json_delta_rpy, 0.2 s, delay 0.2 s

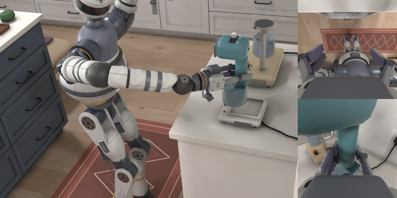R 639 -122 1083, 71 69 -14, 70 -72 -1, 40. L 273 70 1217, 0 0 -100, 0 -100 0, 120. Camera 934 -1403 1944, -38 72 -58, 91 39 -12

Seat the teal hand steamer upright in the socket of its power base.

{"right": {"position": {"x": 8.5, "y": 2.0, "z": -7.0}, "rotation": {"roll": -0.1, "pitch": -0.1, "yaw": 0.2}, "grip": 0.20}}
